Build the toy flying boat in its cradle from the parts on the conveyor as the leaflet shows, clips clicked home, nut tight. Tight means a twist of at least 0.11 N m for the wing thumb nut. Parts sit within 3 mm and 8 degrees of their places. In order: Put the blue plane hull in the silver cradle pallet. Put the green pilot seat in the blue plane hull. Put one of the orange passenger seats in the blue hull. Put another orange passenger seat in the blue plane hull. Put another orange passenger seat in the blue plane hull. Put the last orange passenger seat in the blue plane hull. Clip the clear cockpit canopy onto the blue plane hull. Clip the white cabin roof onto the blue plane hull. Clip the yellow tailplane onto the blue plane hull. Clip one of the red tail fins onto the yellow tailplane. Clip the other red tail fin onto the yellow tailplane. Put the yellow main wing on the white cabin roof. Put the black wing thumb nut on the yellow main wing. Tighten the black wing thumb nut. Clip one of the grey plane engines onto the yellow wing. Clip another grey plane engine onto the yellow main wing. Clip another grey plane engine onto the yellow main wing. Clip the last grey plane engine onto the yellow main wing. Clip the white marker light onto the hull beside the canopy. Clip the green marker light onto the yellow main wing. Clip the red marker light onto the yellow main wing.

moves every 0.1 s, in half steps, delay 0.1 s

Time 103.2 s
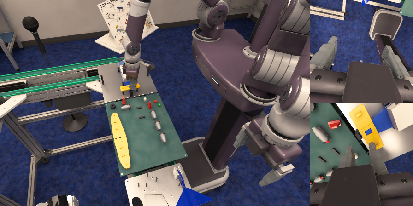C549 R477669426500600500510500600032e500547436 L560614305500600501469499595094e582512352

R522498484498536499500
R522498484498536499497
R522498484500536500500
R522498484500536500500
R522498484500536500500
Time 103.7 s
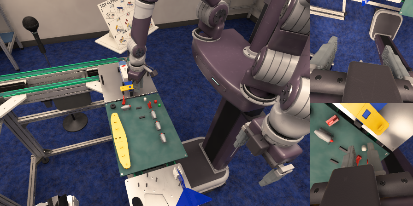C549 R483669421500600500545500589026e504546431 L560614305500600501469500595094e582512352

R522498484500536500500
R523498482500536500500
R523500482498536499500
R522500484498536499500
R522500484500536500500
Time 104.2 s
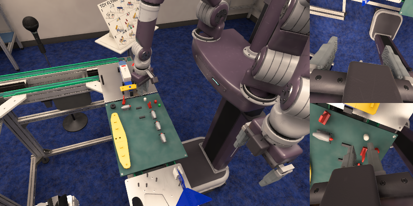C549 R488669416500600500569500572026e506546428 L560614305500600501469499595094e582512352

R522500484500536500500
R522500484500536500500
R522500484500536500500
R522502484500534500500
R520504485500532500500
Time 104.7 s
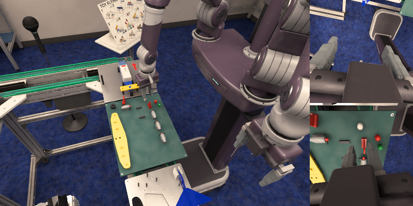C549 R494670411500600501590500543026e510546422 L560614305500600501469499595094e582512352

R516506488500526500500
R510516493500516500500
R504524500e486520487 Le500502500
R503518503
hold
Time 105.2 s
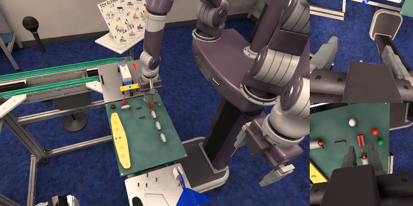C549 R496674409501600501595499531026e510549419 L560615305500600501469499595094e582513352

R501500503497500501500
hold
hold
R502512501
R500528500
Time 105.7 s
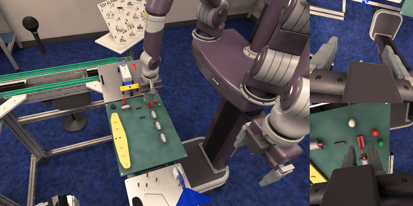C549 R496674409500600500595500531026e509549419 L560614305500600501469499595094e582513352

R499538502
R499540502
R501532503
R501520503
R503510503
